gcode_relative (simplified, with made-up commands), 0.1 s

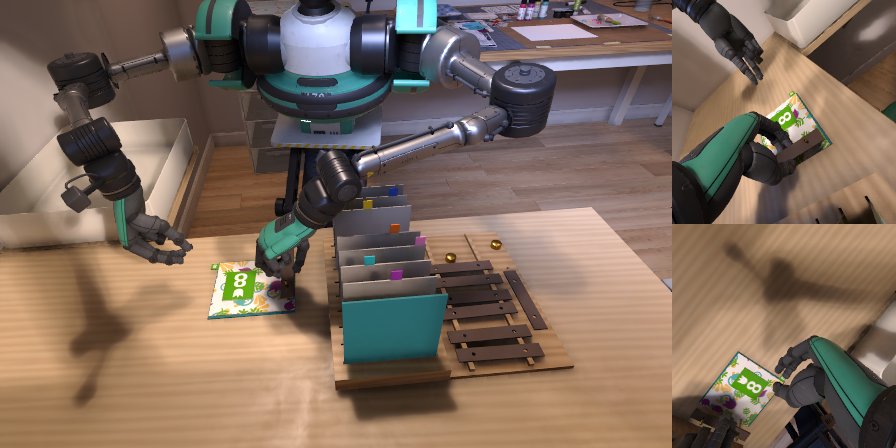R 512 -191 92, -14 73 -67, 14 -65 -74, 11, tips 15 34 124, 24 60 126, 6 60 125, -10 41 66, -22 40 59. L 491 -10 44, -1 3 -100, -18 98 3, 17, tips 15 -31 124, 24 -63 125, 6 -63 125, -10 -43 56, -22 -42 51. Base. Camera 990 154 570, -76 -11 -64, -12 99 -3

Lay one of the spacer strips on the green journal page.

T1 G91 G1 X0.0 Y0.0 Z0.0 A0.0 B0.0 C0.0 S11.4
T2 G91 G1 X0.7 Y-0.8 Z-6.0 A1.5 B0.4 C0.0 S2.5
T2 M100 (middle) 0.4 -1.8 0.0
